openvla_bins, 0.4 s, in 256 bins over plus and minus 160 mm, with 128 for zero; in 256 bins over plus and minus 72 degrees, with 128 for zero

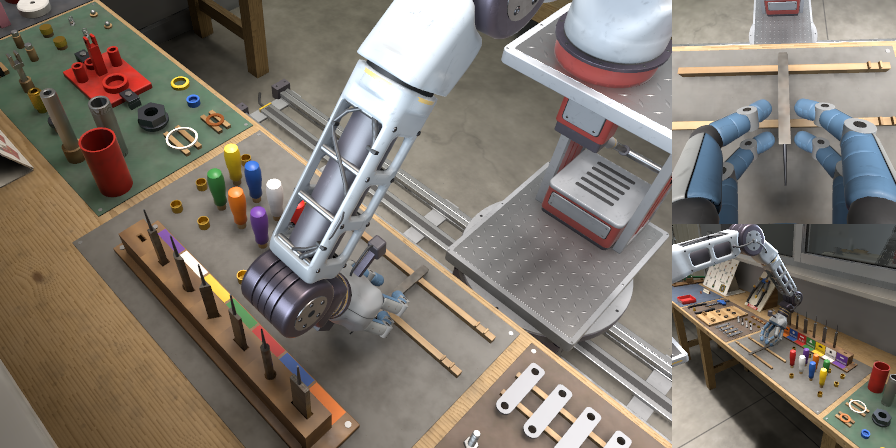R 63 109 865, 46 14 88, 69 56 -45, 21, tips 18 -19 147, 18 18 146, -18 18 146, -18 -18 146. Camera 786, 0 -63 -78

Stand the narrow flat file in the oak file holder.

128 134 135 128 128 128 16 128 134 128 128 123 128 128 123 128 128 133 128
